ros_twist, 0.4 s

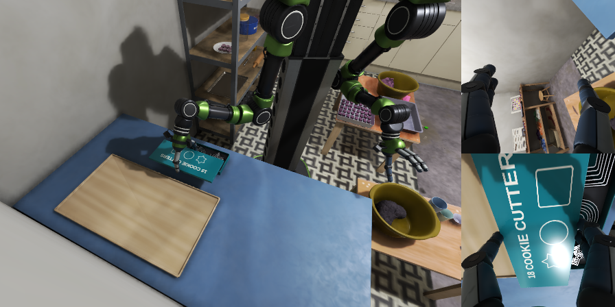R 282 -589 873, 0 1 -100, -91 42 0, 115, tips 0 -66 146, 12 66 147, -12 66 147. L 422 273 941, 94 14 -32, -31 -5 -95, 126, tips 0 75 145, 12 -74 147, -12 -74 147. Base. Camera 869 -416 1612, -64 3 -77, 2 100 1

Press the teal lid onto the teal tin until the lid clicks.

right_twist: {linear: {x: -0.134, y: 0.057, z: -0.031}, angular: {x: 0.06, y: 0.05, z: -0.02}}
right_gripper: {position: 0.100}
right_thumb: {thumb_x: 0.000, thumb_y: 0.000, thumb_z: 0.000}
right_index: {index_x: 0.000, index_y: 0.000, index_z: 0.000}
right_middle: {middle_x: 0.000, middle_y: 0.000, middle_z: 0.000}
left_twist: {linear: {x: -0.001, y: 0.000, z: 0.000}, angular: {x: 0.00, y: 0.00, z: 0.00}}
left_gripper: {position: 0.126}
left_thumb: {thumb_x: 0.000, thumb_y: 0.000, thumb_z: 0.000}
left_index: {index_x: 0.000, index_y: 0.000, index_z: 0.000}
left_middle: {middle_x: 0.000, middle_y: 0.000, middle_z: 0.000}
cmd_vel: {linear: {x: 0.000, y: 0.000}, angular: {z: 0.000}}
